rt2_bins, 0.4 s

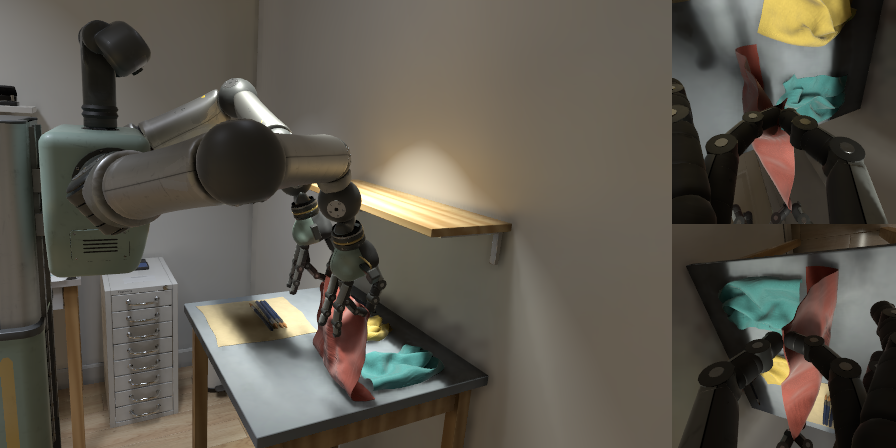R 515 -321 198, 36 9 -93, -93 0 -36, 0, tips 0 -9 146, 23 78 145, 0 7 147, -23 87 142. L 517 -124 202, 35 -8 -93, 92 -15 36, 0, tips 0 4 144, 23 -87 141, 0 -8 148, -23 -88 141. Base. Camera 72 -1086 560, 42 88 -22, 91 -42 7

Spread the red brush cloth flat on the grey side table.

0 109 127 107 132 137 130 255 128 128 128 128 128 128 128 128 128 128 128 128 109 129 107 127 136 136 255 128 128 128 128 128 128 128 128 128 128 128 128 128 128 128
